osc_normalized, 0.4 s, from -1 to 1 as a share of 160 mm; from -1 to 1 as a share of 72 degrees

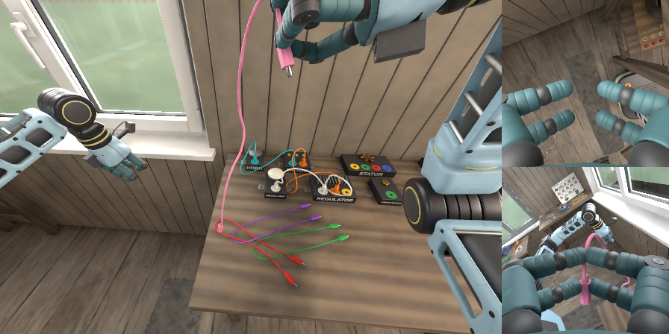R 366 12 503, 19 93 -30, 85 -31 -43, 0, tips 19 -5 109, 19 6 109, -19 10 106, -19 -11 106. L 488 376 146, 16 -6 -99, -34 -94 0, 21, tips 19 19 109, 19 -19 109, -19 -19 109, -19 19 109. Base. Camera 136 8 528, 73 6 -68, 8 -100 0

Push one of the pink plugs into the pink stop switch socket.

[-0.081, -0.100, -0.004, -0.001, -0.003, -0.007, 1.00, 0.000, 0.000, 0.000, 0.000, 0.000, 0.000, 0.000, 0.000, 0.000, 0.000, 0.000, 0.000, 0.000, 0.000, 0.000, 0.000, 0.000, 0.000, 0.62, 0.000, 0.000, 0.000, 0.000, 0.000, 0.000, 0.000, 0.000, 0.000, 0.000, 0.000, 0.000, 0.000, 0.000, 0.000]
